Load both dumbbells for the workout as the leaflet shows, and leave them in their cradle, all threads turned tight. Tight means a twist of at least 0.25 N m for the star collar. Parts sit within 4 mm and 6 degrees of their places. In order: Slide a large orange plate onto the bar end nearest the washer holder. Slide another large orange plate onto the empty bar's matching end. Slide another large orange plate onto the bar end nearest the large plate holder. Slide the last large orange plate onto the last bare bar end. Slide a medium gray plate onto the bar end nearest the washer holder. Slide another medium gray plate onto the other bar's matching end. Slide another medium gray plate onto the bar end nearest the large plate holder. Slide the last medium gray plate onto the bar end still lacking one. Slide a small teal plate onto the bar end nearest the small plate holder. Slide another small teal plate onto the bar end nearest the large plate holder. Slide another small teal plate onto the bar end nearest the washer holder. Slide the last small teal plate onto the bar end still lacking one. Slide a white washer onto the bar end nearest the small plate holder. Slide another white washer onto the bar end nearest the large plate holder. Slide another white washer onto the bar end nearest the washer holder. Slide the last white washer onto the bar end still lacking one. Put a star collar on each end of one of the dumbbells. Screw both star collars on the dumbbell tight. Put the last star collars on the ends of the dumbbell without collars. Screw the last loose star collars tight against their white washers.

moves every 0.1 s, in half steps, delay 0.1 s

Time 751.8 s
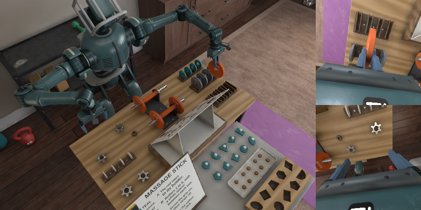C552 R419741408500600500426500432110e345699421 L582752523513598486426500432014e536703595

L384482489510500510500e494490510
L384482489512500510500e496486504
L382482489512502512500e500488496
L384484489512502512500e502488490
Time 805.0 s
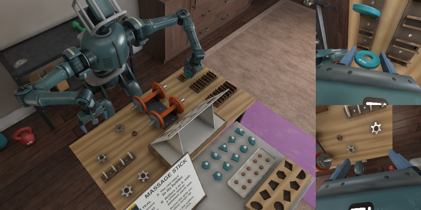C552 R419741408500600500426500432110e345699421 L546784531481596521564528429067e539710587

L481500366486500488500
L481500366486500488500e511488400
Re500500500 L481502368486500490500
L483500374488500490500
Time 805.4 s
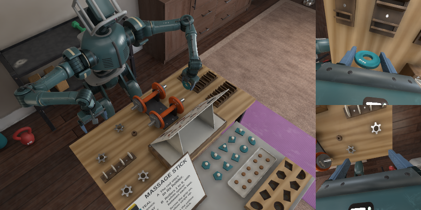C552 R419741408500600500426500432110e345700421 L542785503490599512566516427067e542708565

L483498394490500492500
L488500422
L496498458
L498500486
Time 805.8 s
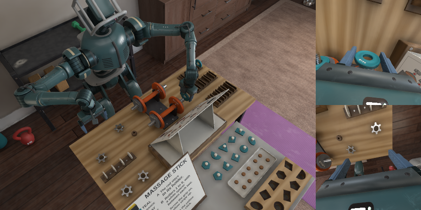C552 R419741408500600500426500432110e345699421 L539785482494600507567509426067e541708550

hold
hold
L498498498
L494498496
